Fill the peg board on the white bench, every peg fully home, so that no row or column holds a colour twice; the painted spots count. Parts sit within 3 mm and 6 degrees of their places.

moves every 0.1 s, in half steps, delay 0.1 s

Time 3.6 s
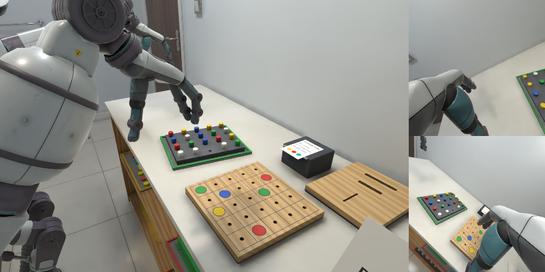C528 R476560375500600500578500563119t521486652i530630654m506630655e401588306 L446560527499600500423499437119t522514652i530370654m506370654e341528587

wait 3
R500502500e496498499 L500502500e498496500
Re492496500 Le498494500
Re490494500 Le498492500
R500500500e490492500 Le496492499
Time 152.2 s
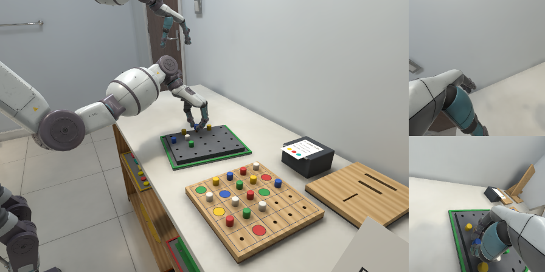C528 R487612490500600500590500456010t522542653i533571654m509574654e394579411 L464545569500600500423500437119t522514652i530370654m506370654e330479574

R506436470500502500500e519492482
R513446442500504500500t500512496m499492497e513498465
R519462412500504502500t500513496i499495498e510502441
R524482389500506502500e505506423
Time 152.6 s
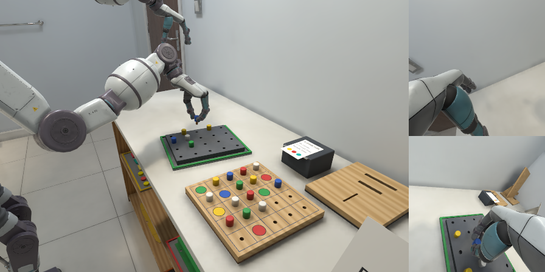C528 R489602480500600500589500454009t522543652i533571654m509573655e397579404 L464545569500600500423500437119t522514652i530370654m506370654e330479574

R525494383500506502500e499506418
R527496384500506500500e496504419
R525500385498506500500e496502419
R523502383498506500500e494500420
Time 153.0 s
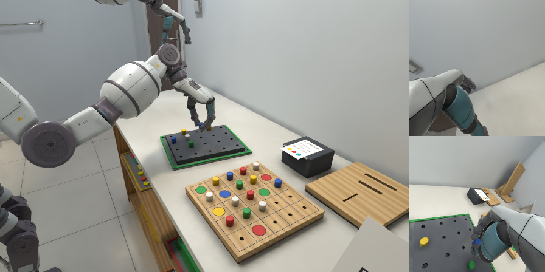C528 R494601456500600501587500450009t521543652i533571654m509573655e396580387 L464545568500600500423500437119t522514652i530370654m506370654e330479574

R523502385498506500500t500511497i499496499m500493497e492498422
R525500385500506500500t500509497i499497499e490494424
R525502385500506500500t500511497i499496499e490492424
R525502383t500509498i500497499m500494498
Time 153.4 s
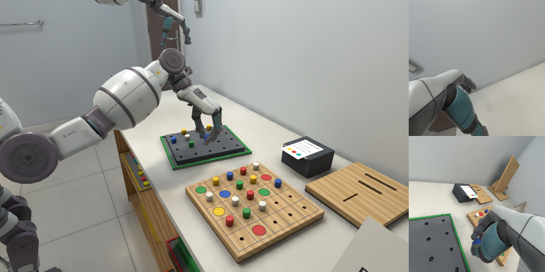C528 R499601433500600501585500447010t521542653i533571654m509573655e395579372 L464545569500600500423500437119t522514652i530370654m506370654e330479574

R525500383498506500500t500510497i499496498m500493497
R525500385500506500500t500509498i499497499m500494498
R525500385500506500500t500510497
R523502385500506500500t499507498i500498500m500495498e488484431
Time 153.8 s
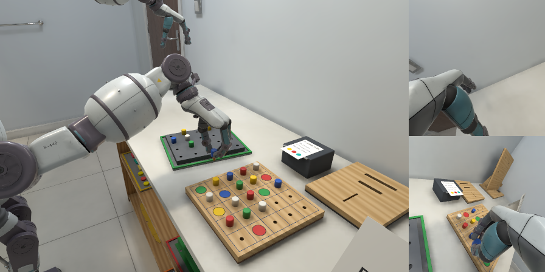C528 R504601409500600501583501444010t521542653i533571654m509574655e392577358 L464545569500600500423500437119t522514652i530370654m506370654e330479574

R525500383498506498500i500497499m500494497
R525500383498506498500t499506498i500498499m500495498
R523500385500506500500
R525500385500506500500t500507498
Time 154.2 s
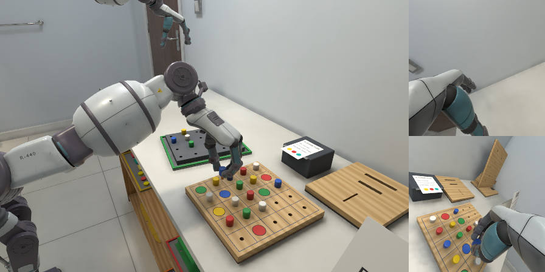C528 R509601385500600500580500441010t521542653i534571654m509574655e390573346 L464545568500600500423500437119t522514652i530370654m506370654e330479574

R523502385500506500500t500510497i499497499m499493497e489478447
R524502387t500512497
R521502396500506498500t500510497
R518508410t500508497i499498499m500494497
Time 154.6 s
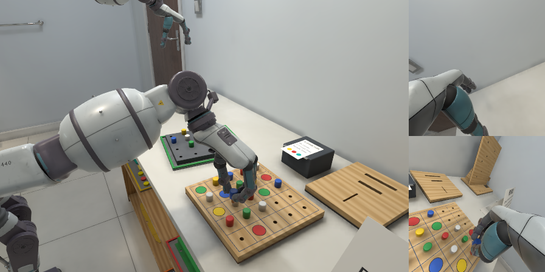C528 R514602363500600501578501438010t521542653i533571654m509574655e388569336 L464545568500600500423500437119t522514652i530370654m506370654e330479574

R516514429500504498500t500509497i499497499m500493497
R510520449t500511497i499496499
R506524470498502500500t500512497m499492497
R503520487t500510497i500497499m499493497
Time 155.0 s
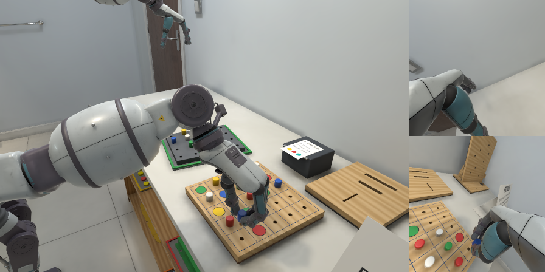C528 R516605351500600500577500436010t521542653i533571654m509574655e387568333 L464545569500600500423500437119t522514652i530370654m506370654e330479574

R502516498
R500508500t500509497m500494497
Rt500508498
R500500500m500494498
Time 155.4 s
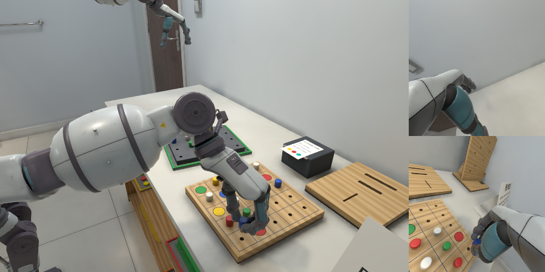C528 R517607351500600500577500436010t521542652i534571654m509574654e387568334 L464545569500600500423500437119t522514652i530370654m506370654e330479574

hold
Rt500509497
R500502500
R500516502
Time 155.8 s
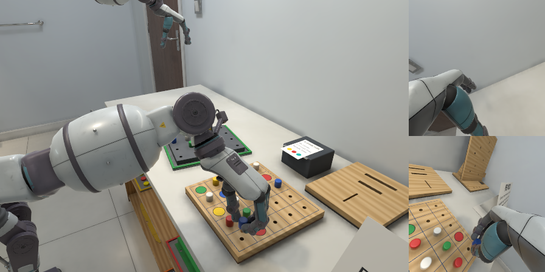C528 R517607351500600500577500436010t521542652i534571654m509574655e386568334 L464545569500600500423500437119t522514652i530370654m506370654e330479574

R500530502
R500536502e494504501
R500528500
R500520500
